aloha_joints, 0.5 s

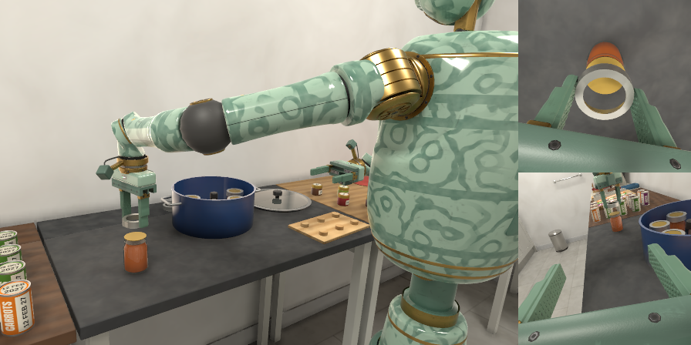R joints 20 31 -34 96 135 -64 113, 406 -39 193, 6 100 -7, 100 -6 0, 90. L joints 59 61 -61 63 107 -98 134, 473 537 136, 0 -1 -100, 97 26 0, 57. Torso joints 438. Base. Camera -363 817 479, 77 -59 -25, -60 -80 6
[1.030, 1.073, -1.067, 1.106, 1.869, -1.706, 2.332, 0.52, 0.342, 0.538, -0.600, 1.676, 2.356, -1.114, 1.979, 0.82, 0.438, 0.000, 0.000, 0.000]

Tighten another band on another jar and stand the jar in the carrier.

[1.017, 1.063, -1.070, 1.094, 1.848, -1.679, 2.339, 0.43, 0.342, 0.538, -0.601, 1.676, 2.357, -1.115, 1.978, 0.82, 0.438, 0.000, 0.000, 0.000]
